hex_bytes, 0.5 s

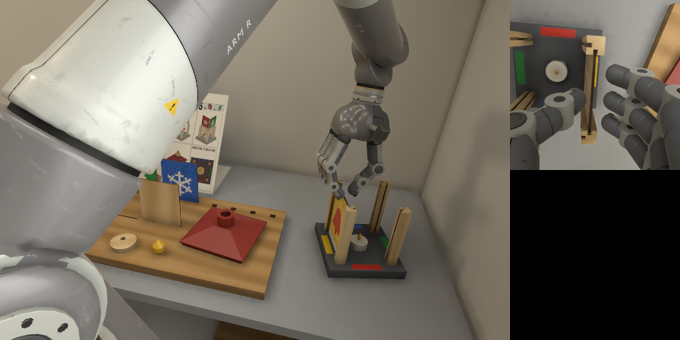R 209 351 622, -10 98 -15, -99 -11 -4, 17, tips 0 -22 176, 30 19 178, 0 19 178, -30 19 178. Camera 537, 2 46 89, 100 -5 0

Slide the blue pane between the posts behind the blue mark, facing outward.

79BC0450588181053ADE8800800800800800800800800800800800800
